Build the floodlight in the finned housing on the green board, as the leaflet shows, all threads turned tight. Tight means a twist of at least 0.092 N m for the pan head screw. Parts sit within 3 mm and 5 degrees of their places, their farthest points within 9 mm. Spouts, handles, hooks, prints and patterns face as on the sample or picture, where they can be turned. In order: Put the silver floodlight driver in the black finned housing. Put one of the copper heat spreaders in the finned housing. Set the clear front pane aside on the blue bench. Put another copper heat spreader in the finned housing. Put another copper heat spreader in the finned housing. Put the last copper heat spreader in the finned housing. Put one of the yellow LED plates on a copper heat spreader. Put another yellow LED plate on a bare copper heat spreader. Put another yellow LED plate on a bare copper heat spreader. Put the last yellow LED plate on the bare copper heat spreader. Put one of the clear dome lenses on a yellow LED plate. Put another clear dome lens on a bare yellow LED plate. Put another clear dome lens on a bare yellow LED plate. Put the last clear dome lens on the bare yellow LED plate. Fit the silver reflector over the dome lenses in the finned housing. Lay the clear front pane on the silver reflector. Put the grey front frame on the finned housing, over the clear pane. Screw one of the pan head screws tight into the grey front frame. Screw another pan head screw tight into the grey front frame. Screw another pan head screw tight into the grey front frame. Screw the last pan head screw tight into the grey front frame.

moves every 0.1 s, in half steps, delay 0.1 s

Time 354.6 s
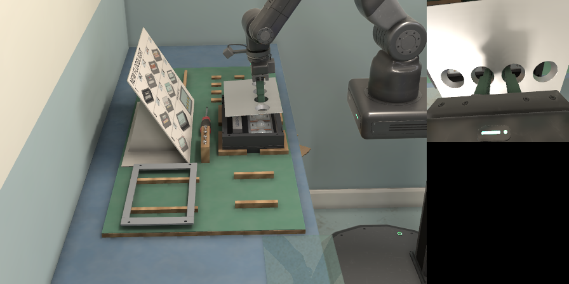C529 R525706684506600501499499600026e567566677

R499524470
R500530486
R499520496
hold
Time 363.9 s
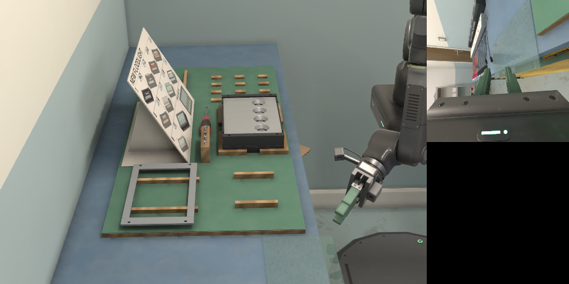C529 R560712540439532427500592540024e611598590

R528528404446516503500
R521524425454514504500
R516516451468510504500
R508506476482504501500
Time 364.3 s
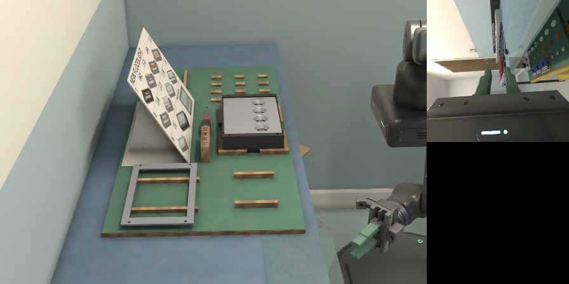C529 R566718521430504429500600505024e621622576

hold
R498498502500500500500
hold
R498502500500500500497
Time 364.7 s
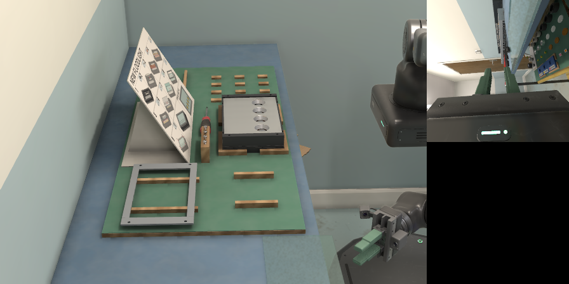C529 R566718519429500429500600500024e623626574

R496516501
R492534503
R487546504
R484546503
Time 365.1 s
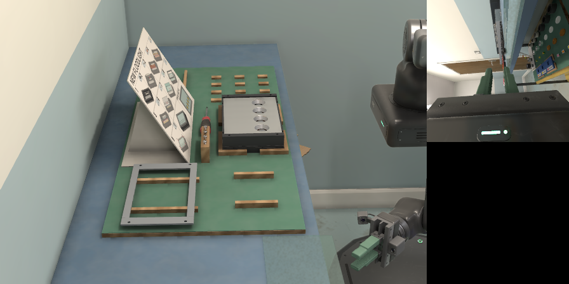C529 R565724519429500429500600500021e622630573

R482530503502500500500
R478514502
R476502502
R478500502
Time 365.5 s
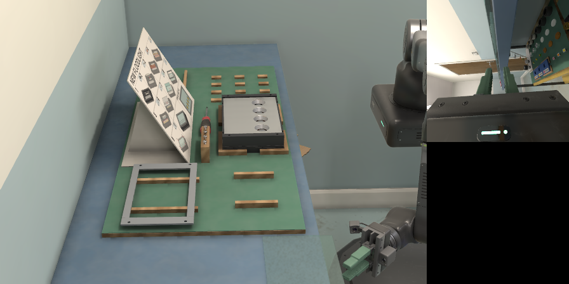C529 R561729519429500429500600501021e618637572

R478500502
R480500501
R488498502
hold
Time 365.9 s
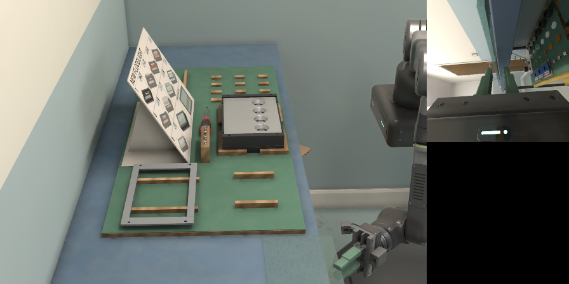C529 R556730519429501429500600501021e615638573

hold
R500498502500500500479
hold
hold
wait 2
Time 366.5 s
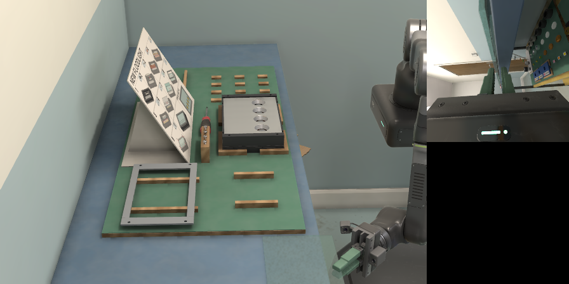C529 R556729519429501429500600501004e614637573

R500500502
hold
R500500502500500500500
hold
hold
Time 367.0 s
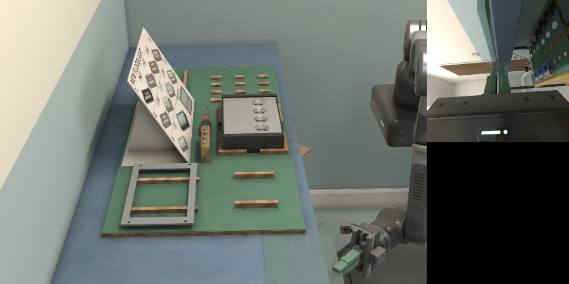C529 R556729519429500429500600500003e614638573

R501482504
R501460506500500498500
R503434508499500496500
R504418511499500496500
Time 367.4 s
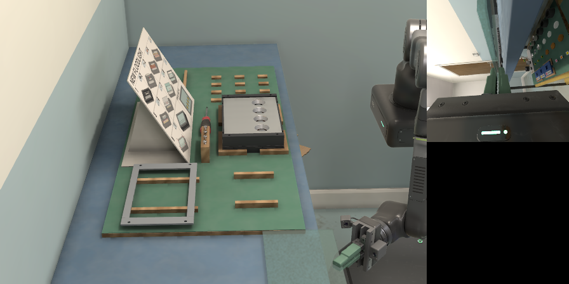C529 R556724520429501429501600500003e614634574

R501414520499500496500
R498424533499500496500
R488446561
R479470591500498498500
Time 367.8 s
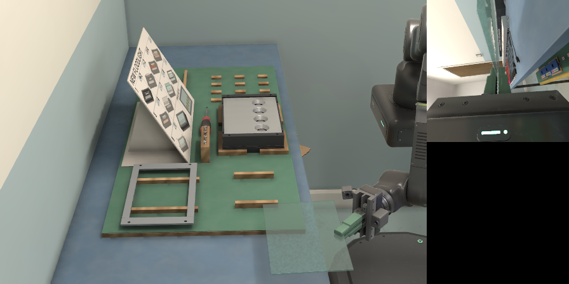C529 R556707525430504429505600500003e615615580

R476486608
R474494616498498500500
R474496618498498502500
R474498620500498502500
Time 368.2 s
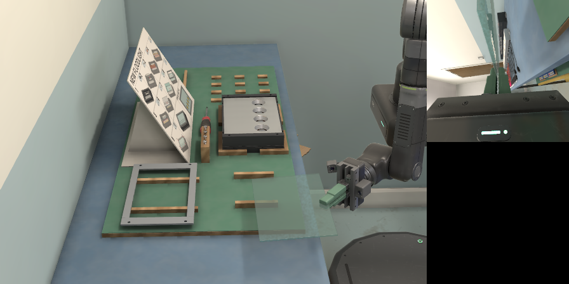C529 R551704549431504428506600500003e606610585

R474496620500498500500
R472496619498498500500
R472496619498498500500
R474498618500498500500
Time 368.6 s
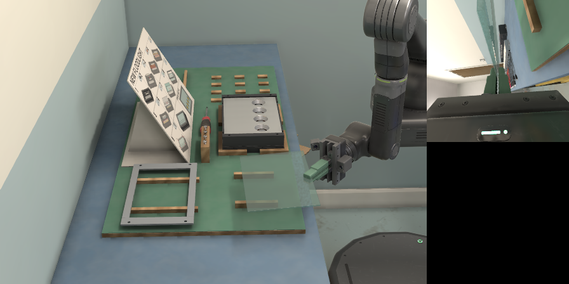C529 R545704576432504426506600500003e590612591

R476496618500496500500
R474496620
R474496620500498500500
R476496620500498500500
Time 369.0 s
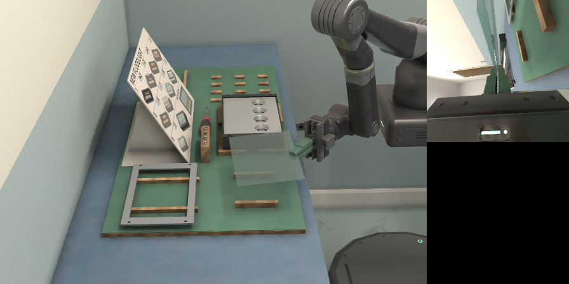C529 R539703602434505425507600501003e565616608

R483498621
R489500622500498500500
R495500623
R503500623498502502500
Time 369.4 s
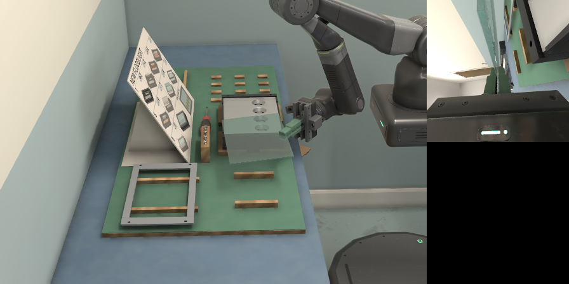C529 R535703628435505424507600501003e543618645

R513502622498506502500
R519504620500506502500
R522504616500506502500
R523506608500506502500
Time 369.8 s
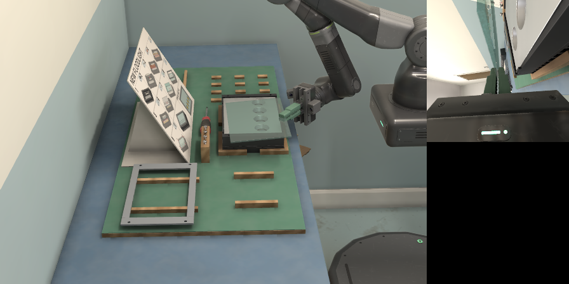C529 R538704655432504427506600500003e539620693

R519508584500504502500
R513512561500504502500
R505516540
R501518526
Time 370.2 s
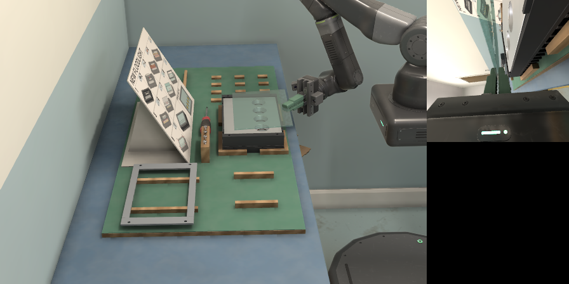C529 R542707673429503429505600500003e550621727

R500512514
hold
hold
hold
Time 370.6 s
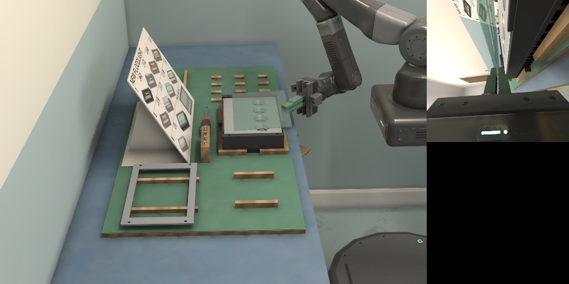C529 R541709675429503429505600500003e553623733

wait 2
R503498495
hold
R502498498
hold
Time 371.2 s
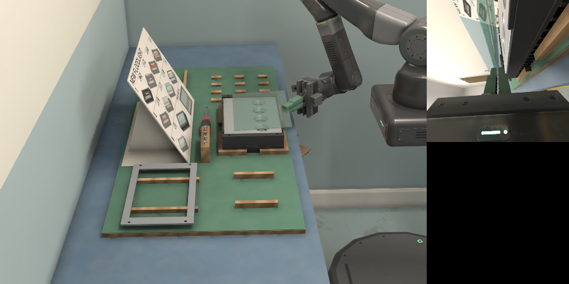C529 R541709675429503429505600500003e553623732

hold
R502502500
R502508502502500502500
R502510502504500499500
R502508500
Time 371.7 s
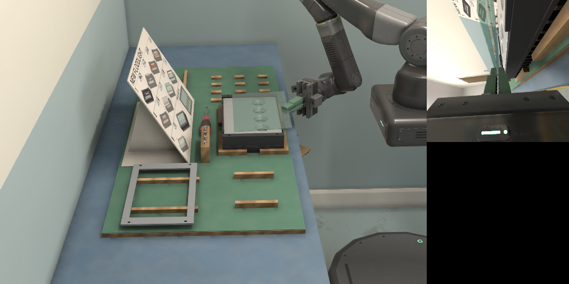C529 R541710676429504429505600501003e553624733

R501504496
R501502496
R501502496500500502500
hold
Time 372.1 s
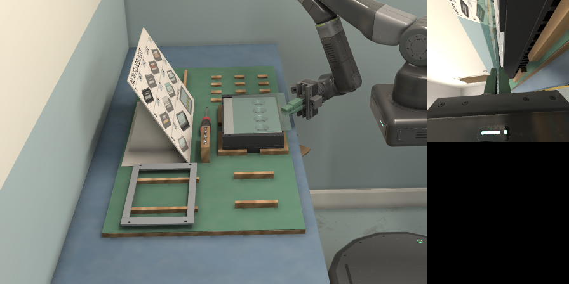C529 R541711675429504430505600501003e552625733

R504502497
R504502497498500500500
R502504498498500502500
hold
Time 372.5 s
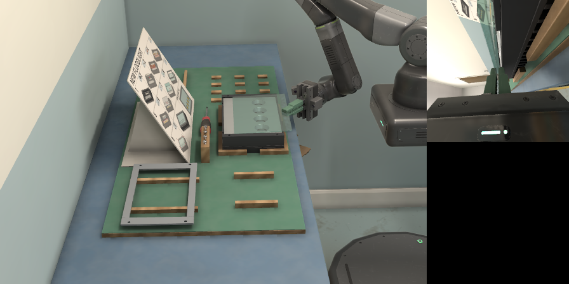C529 R542712675429503430504600500003e552627733

hold
R502500500500498500500
hold
hold
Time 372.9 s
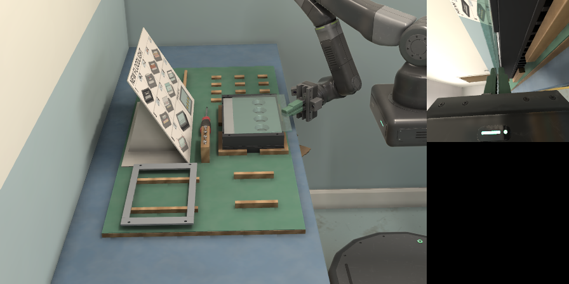C529 R541712675429502429503600500003e552628734

R502498498500500500511
hold
hold
R502500498
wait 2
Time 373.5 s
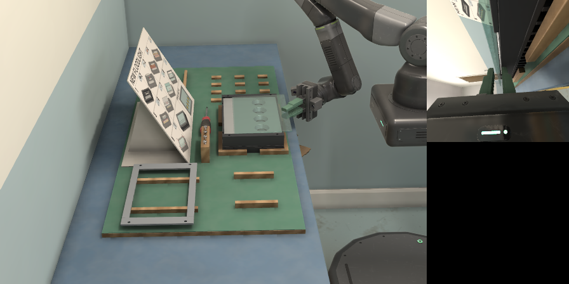C529 R541712675429502429503600500014e552628734

R506498499
R518498501
R531498503
R535490504
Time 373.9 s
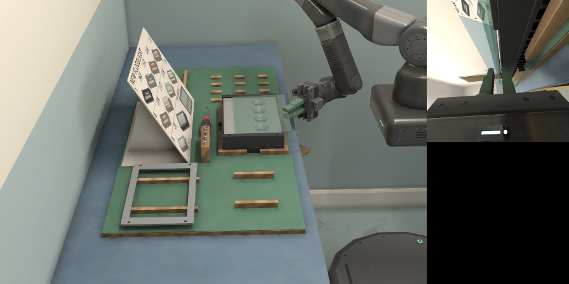C529 R543712675429502429503600500014e553628735

R529482503
R506486501
R484492499
R473496499
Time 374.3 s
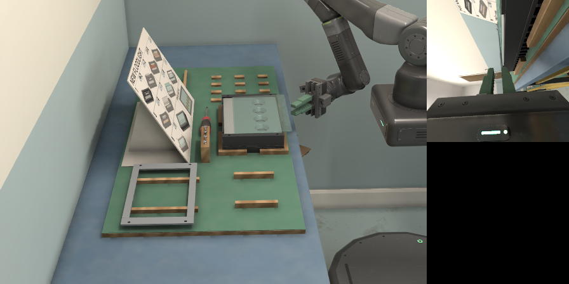C529 R548710676429502429503600500014e558627741

R473498497
R477498498
R481498497
R486498498
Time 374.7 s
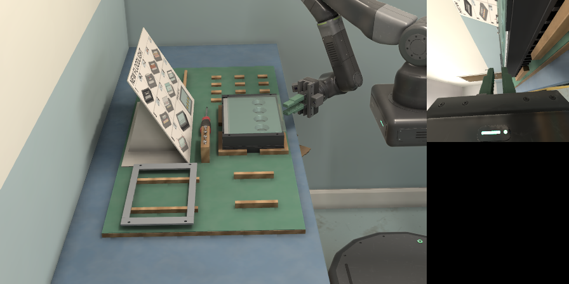C529 R542709676430502429503600500014e554624735

R489498498
R494498499
hold
hold
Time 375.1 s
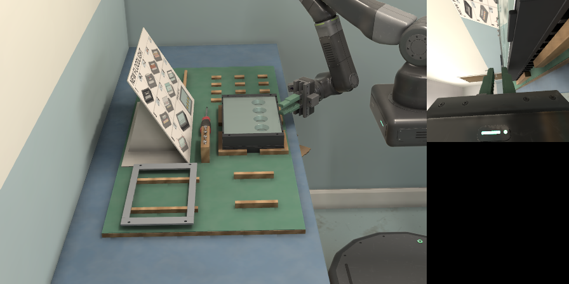C529 R539709676430502429503600500014e553623732

hold
R506490499
R510480498
R512468498
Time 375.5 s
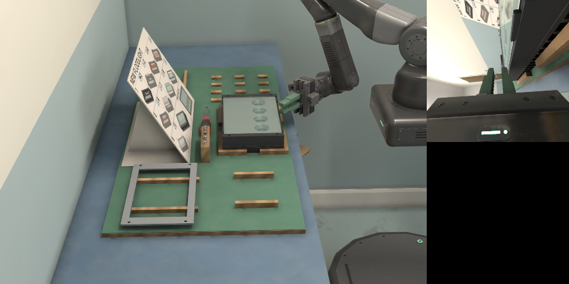C529 R540708676429502429503600500014e553623732

R511460496504500499500
R494468479526500487500
R473482460548500473503
R460486446556504470500
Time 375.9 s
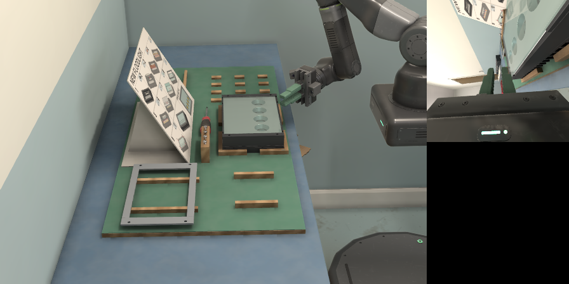C529 R539701674430517430510599513014e556609726

R454486445556508472505
R450484444546516474500
R447482442534528474500
R443484439519538472500
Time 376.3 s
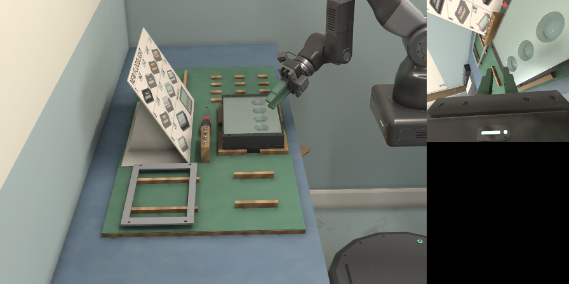C529 R528698662433554450533583546019e566579683

R438486436503550469500
R439492430492552465504
R441496421487544460500
R446498426489530463500
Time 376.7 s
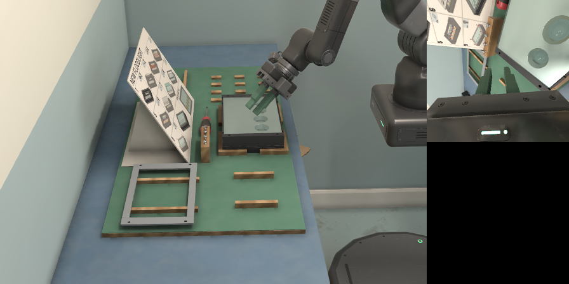C529 R515696647436572473566570529023e582568658

R457500441496516468500
R465504453501508473500
R465504453504506475504
R455510439505508469500
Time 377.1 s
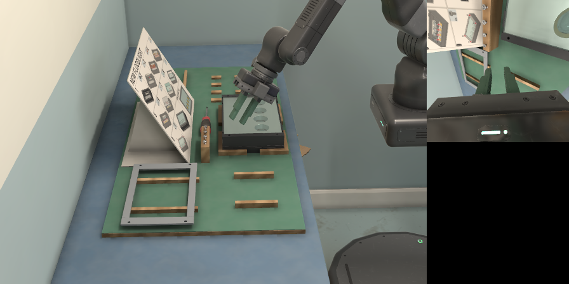C529 R505697633451585478583553518027e584568652

R444514423507512460500
R438518415511514457500
R436520414513514459503
R436522416514516463500
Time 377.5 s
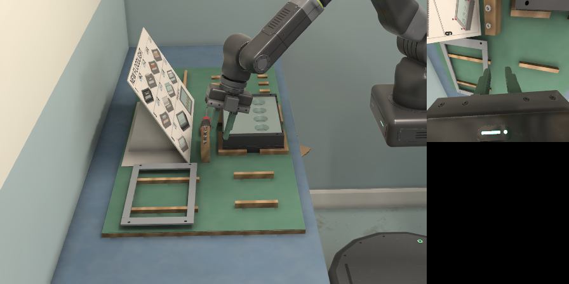C529 R492700616477596488596525512030e574579642

R439522419513516469500
R450518434512512478500
R461514452507510484500
R479506473503506491500
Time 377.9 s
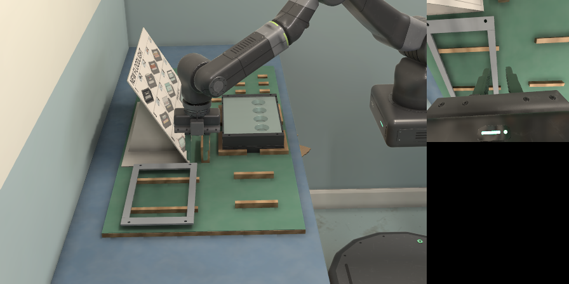C529 R479706599498600499600502503030e560601629

hold
hold
hold
R500498502
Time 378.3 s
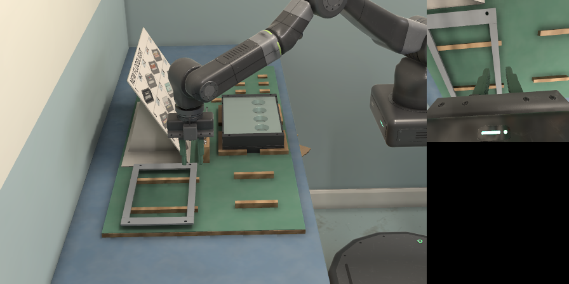C529 R478706597500600500600500501030e557608626

hold
R501498504
hold
R501496504
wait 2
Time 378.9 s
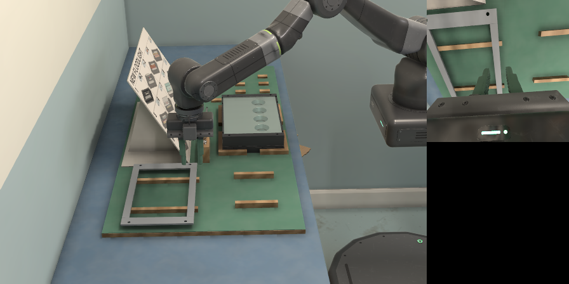C529 R477706597500600500600500501030e556608627

hold
R501510496
R500524488
R500542480
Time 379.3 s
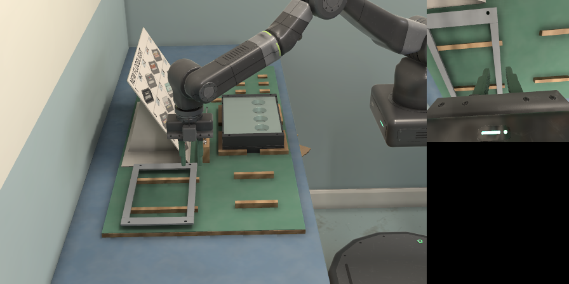C529 R477708597500600500600500501030e556609626

R500550476502502500500
R500550478
R501542484
R501534494
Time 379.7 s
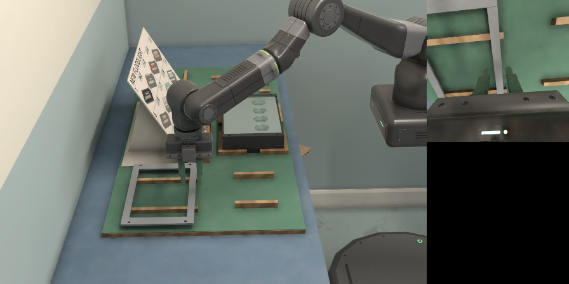C529 R477719591501600501600499500030e554618622

R502528500
R500518502
R502510502
hold
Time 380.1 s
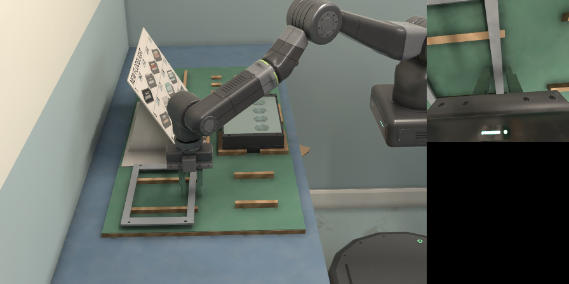C529 R476724591501600501600499500030e553622621

hold
R500496502498500502470
hold
R503498504500500500500
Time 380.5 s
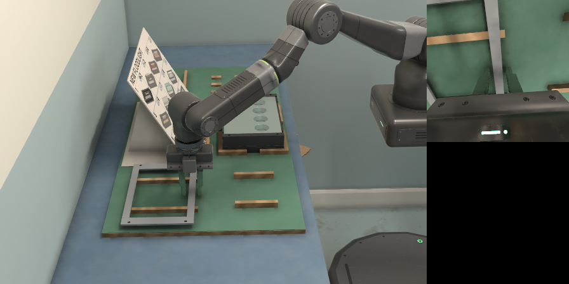C529 R477725591500600500600500500030e553622621

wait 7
R502498502
hold
hold
R502482502
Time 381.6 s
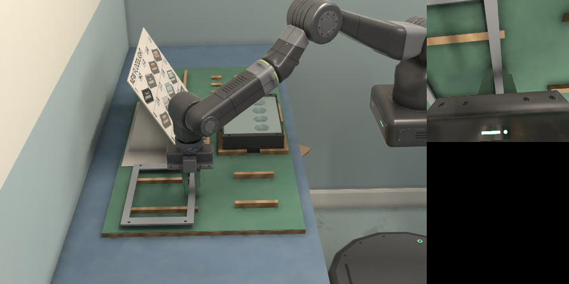C529 R477725591500600500600500500016e553622621

R502462502
R504434501
R512418500
R526434497
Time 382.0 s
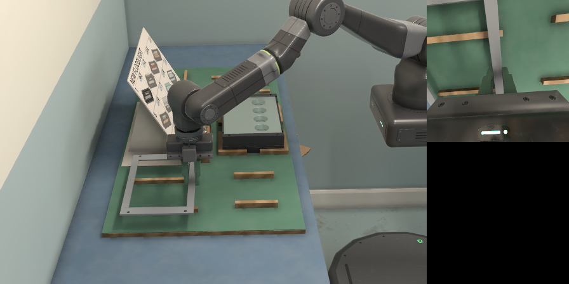C529 R477715591500600500600500500016e554617622

R544462494
R566484492
R584492495
R601496507
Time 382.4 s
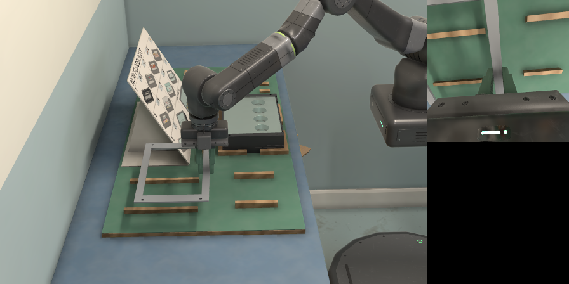C529 R489708589500600500600500500016e561605622

R611496519
R610496537
R603498553
R592498571
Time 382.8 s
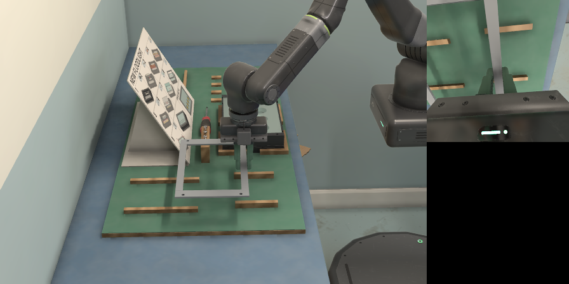C529 R512708595500600500600500500016e574589624

R580498585
R566496598
R553496606
R542498610
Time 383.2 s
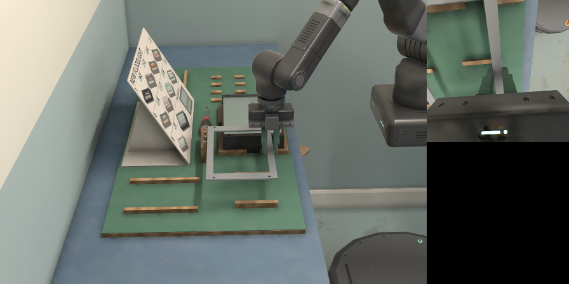C529 R528708614500600500600500500016e582577633

R534498612
R526498615
R520498616
R515498617
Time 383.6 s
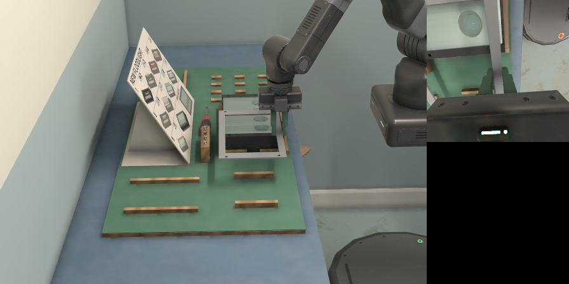C529 R535708639500600500600500500016e583571645

R511498618
R506496613
R504498603
R501500587
